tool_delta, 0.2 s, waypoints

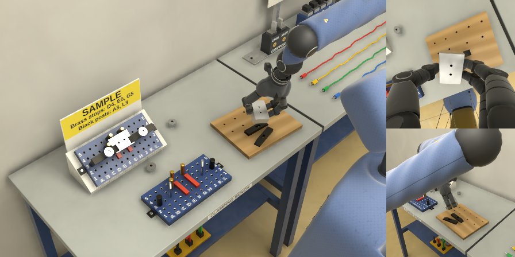R 232 1152 1281, -22 94 25, 96 16 24, 46, tips 0 -34 176, 15 35 178, -15 35 178. Base. Camera 2155, 1 70 72, 100 -1 0

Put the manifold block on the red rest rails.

R472446495507501525485t500519494i500484496m500485496 B500500500
